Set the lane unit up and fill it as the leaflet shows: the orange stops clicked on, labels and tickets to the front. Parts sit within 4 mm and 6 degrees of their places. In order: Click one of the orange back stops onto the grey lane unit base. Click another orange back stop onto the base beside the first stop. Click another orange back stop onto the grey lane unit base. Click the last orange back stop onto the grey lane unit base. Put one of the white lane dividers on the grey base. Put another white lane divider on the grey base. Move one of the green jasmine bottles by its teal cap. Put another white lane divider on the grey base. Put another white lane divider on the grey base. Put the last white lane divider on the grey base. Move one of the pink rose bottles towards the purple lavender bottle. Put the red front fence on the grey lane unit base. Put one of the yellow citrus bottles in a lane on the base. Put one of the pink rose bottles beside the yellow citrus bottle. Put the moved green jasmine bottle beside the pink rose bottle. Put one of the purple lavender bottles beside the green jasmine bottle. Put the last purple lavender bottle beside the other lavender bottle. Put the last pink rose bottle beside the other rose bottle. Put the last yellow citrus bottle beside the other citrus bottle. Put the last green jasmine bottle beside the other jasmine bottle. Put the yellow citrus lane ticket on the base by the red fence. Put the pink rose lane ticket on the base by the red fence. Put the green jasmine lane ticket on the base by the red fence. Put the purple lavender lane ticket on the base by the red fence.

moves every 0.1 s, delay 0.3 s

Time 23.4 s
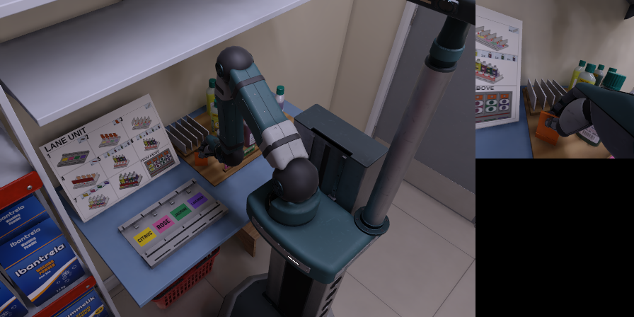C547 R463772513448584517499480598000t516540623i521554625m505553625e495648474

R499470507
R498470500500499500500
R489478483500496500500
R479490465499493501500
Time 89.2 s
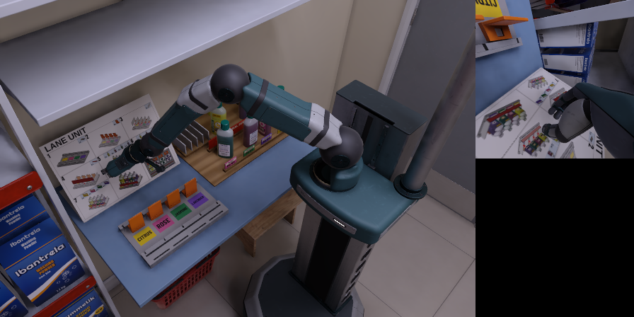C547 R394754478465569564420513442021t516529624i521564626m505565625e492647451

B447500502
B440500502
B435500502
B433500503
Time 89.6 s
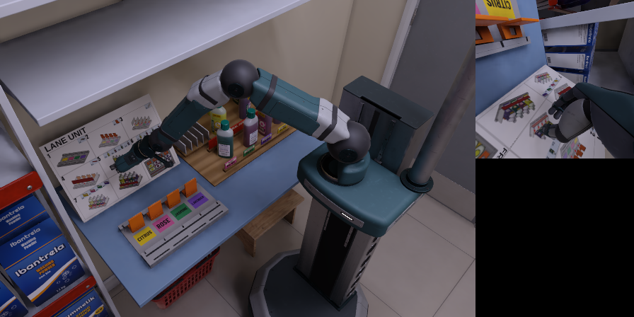C547 R402754485465569564420513442021t516529624i521564626m505565625e500647459

B433500503
B436500503
B441500502
B449500502
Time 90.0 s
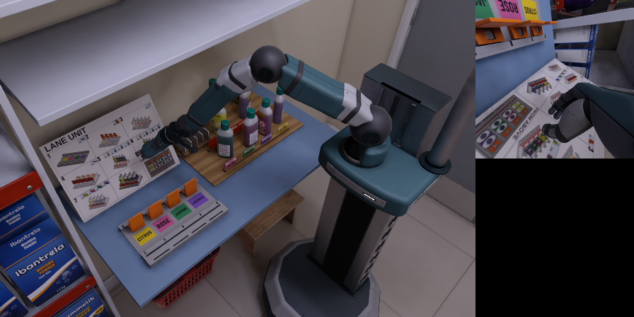C547 R421754502465569563420513441021t516529624i521564626m505565625e520647476

B459500502
B471500501
B485500501
hold
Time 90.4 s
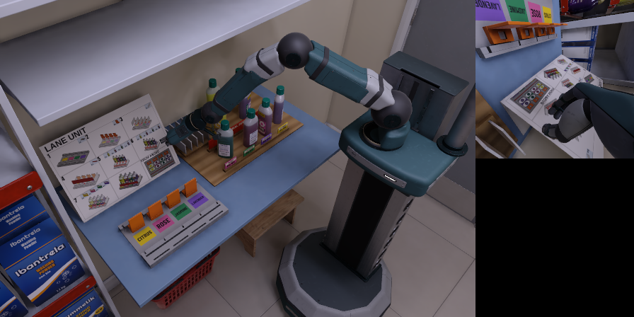C547 R439754517464569563421513441021t516529624i521564626m505565625e538647492

hold
hold
hold
hold
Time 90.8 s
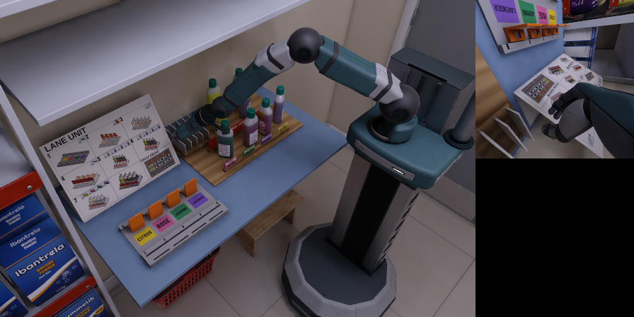C547 R445754522464569563421513440021t516529624i521564626m505565625e544647497

hold
hold
R508501502502499500500t500503499i500497499
R514505505503499500500t501514497i500490497m500496499
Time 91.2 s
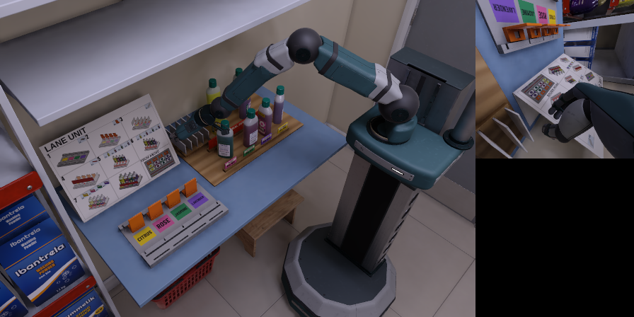C547 R445754522464569563421513440021t516529624i521564626m505565625e544647497

R509521507501500500500t500504499i500496499m500499500
R499536507499502500500t501514496i500490497m500495499
R494537507498502500500t499499500i500501500m499500500
R494525505499502500500t501510497i500494498m500496499
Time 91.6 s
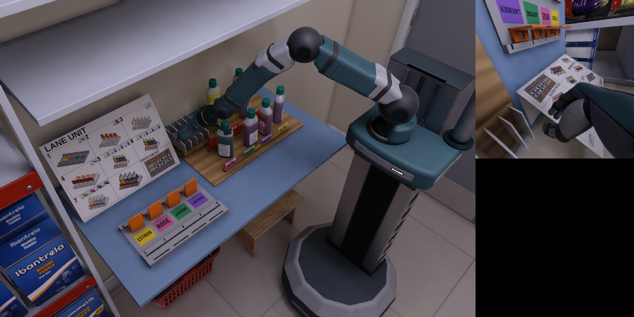C547 R447755523463567564421514440015t516532623i521561625m505564625e544646497

R498511503t499496502i500503502m500500501
R500504500t500505498i500497499m500497499
Rt499490503i500507502m500502501
hold
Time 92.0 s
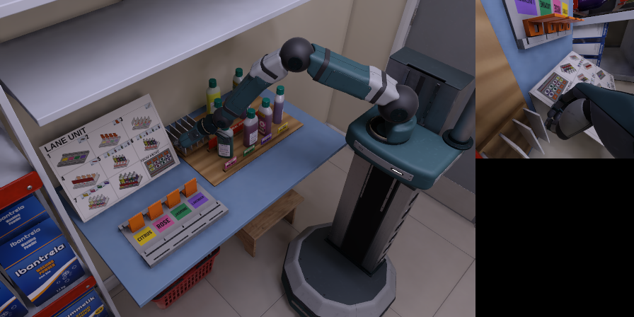C547 R446768525465568564420514442003t516540621i521556623m504561624e540656499

hold
hold
hold
hold
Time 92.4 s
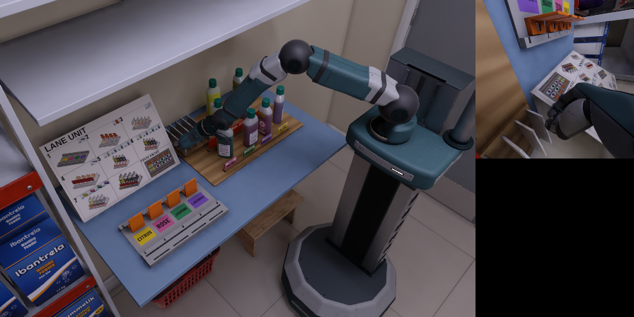C547 R446769526465569564420514442009t515536623i521559624m504561625e539658499

hold
R500499500
hold
hold
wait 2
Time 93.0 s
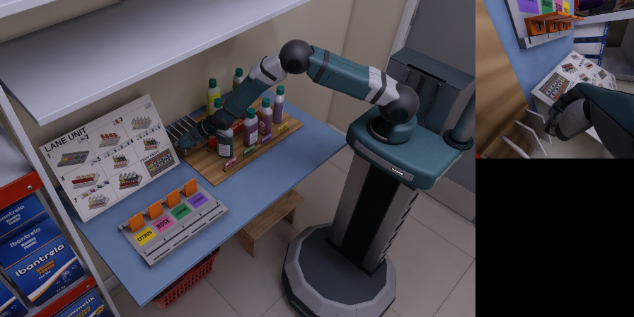C547 R446769525465569564420514442015t515532624i521561625m504562625e540657499

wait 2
R498508502499501500500t500504500i500496500m500496500
R495517504
R494523506500501500500t500504500i500496500m500495500
R494520506t500504500i500496500m500495500
R497512503i500496500m500495500
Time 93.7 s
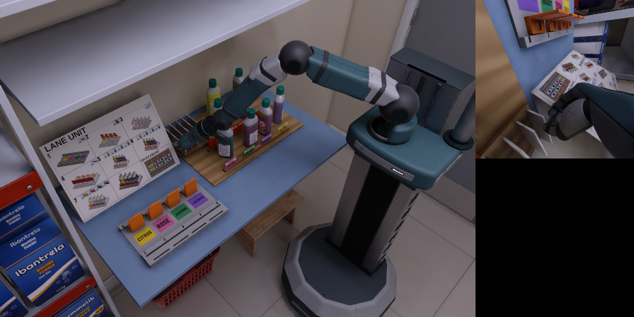C547 R446771526466569564419513442011t515533624i521560625m504560625e539658499

R499504501t500504500i500496500m500495500
Rt500499500i500495500m499500500
Rt501507498i500496499m500498499
Rt503525489i499486493m500493495
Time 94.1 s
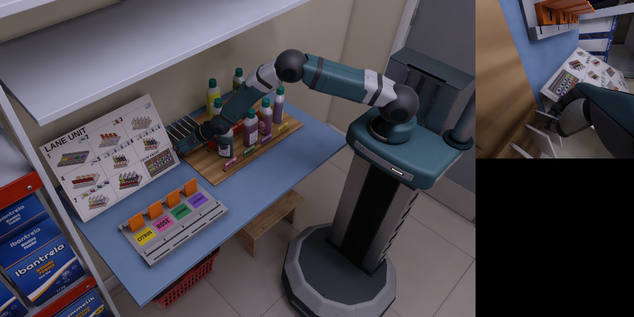C547 R444778528466569564419513443003t515537624i521555625m504554625e537666501

Rt505539479i498477487m501487493
Rt506541475i498474484m501486492
R500499500m501485492
R500494500m501485492
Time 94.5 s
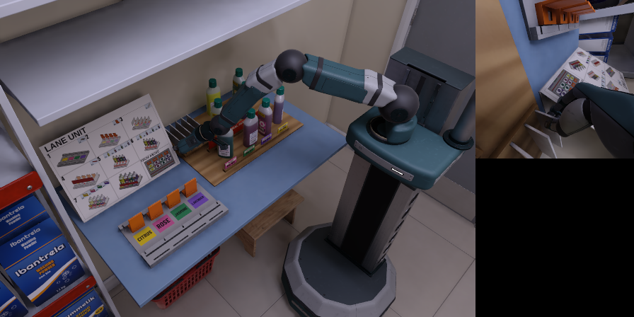C547 R444778528466569564419513443000t515539624i521552625m504553625e537666501

R500489500
R498482499
R497476497
R496467497500500500500
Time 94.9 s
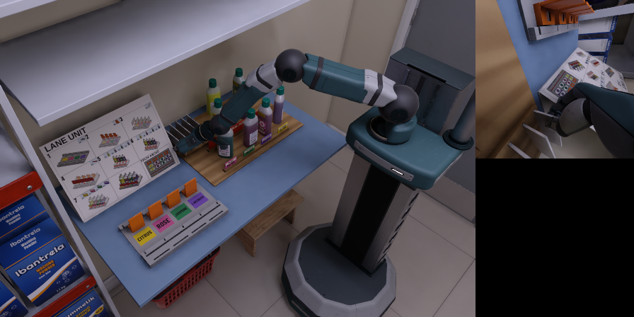C547 R443776528466569564419513443000t515540623i521552624m506553625e537666501

R500463497
R512467490499500500500
R525474480498499501500
R535480472498498501500
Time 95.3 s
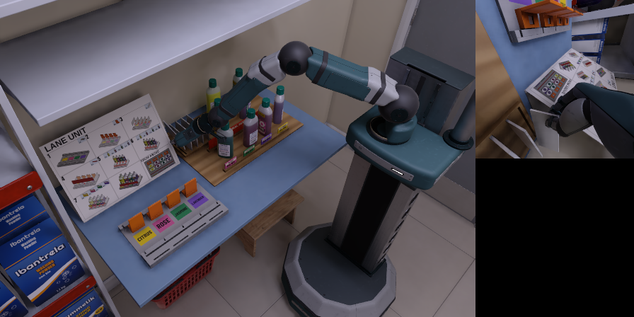C547 R442766526466569564419513442000t515541623i521552625m506554625e539659499

R541483468498498501500
R544486467498498502500
R545489466498497502500t507538477m499484491
R546492467498497502500
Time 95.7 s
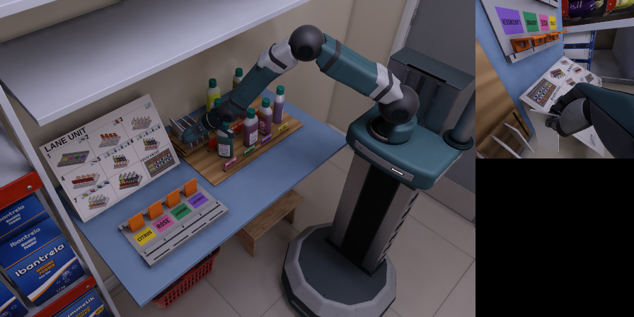C547 R453755517464570561420511441000t515541623i521552625m506554625e545644496

R547493468498497503500
R548494469497497503500
R547494470496497502500
R542494473497497501500
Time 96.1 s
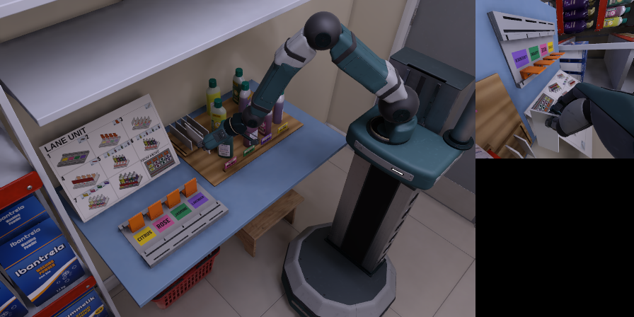C547 R471751503458570558423506437000t516541623i521552625m506554625e553632490

R535495478497497501500
R521497487
R507499495
Rm499483490
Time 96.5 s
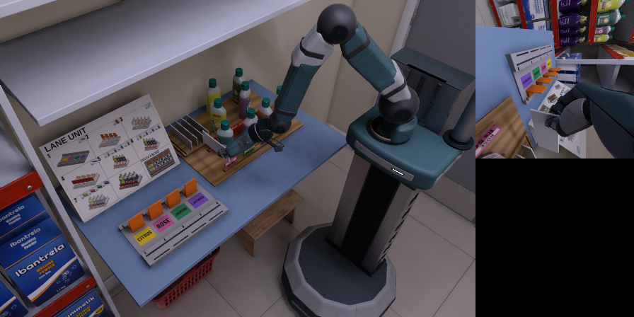C547 R489748491454571553425501434000t516541623i521552625m506553625e560624485

hold
hold
hold
hold
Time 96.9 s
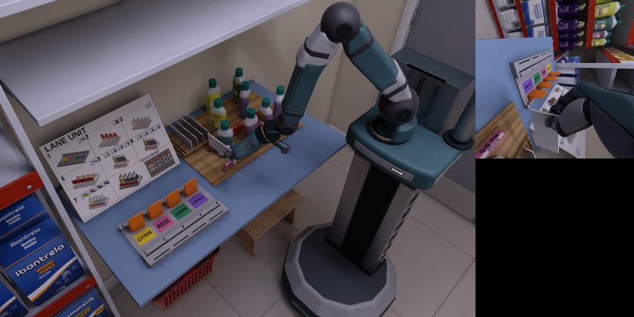C547 R493747489453572552426500433000t516541623i521553625m505553625e562622483

R507497499502498499500
R516495497503497499500
R524498496501498500500
R526503496498501501500
R517504498
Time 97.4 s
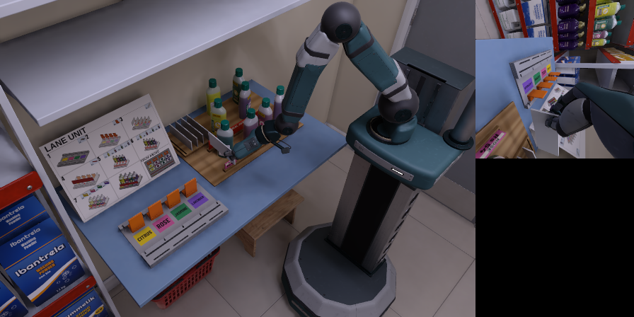C547 R494747489453572552426501432000t516541623i521553625m505553625e563622483

R507502499
hold
hold
hold
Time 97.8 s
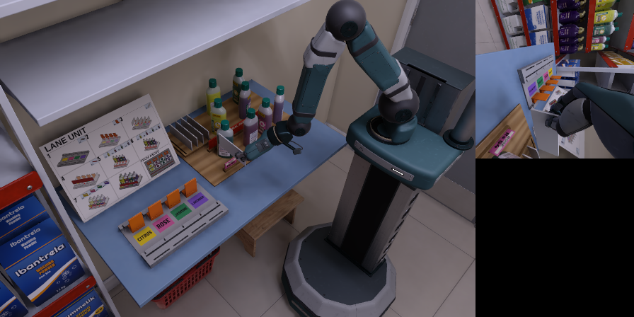C547 R503747487452572551427500432000t516541623i521553625m505553625e564620482

B505500500
B514500500
B526500500
B536500500
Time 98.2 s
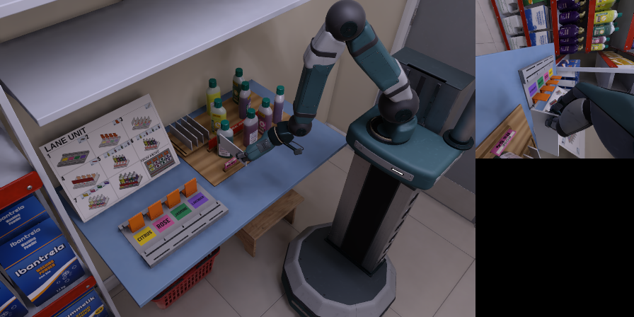C547 R503747487452572551427500432000t516541623i521553625m505553625e564620482

B545500501
B553500501
B560500501
B565500500
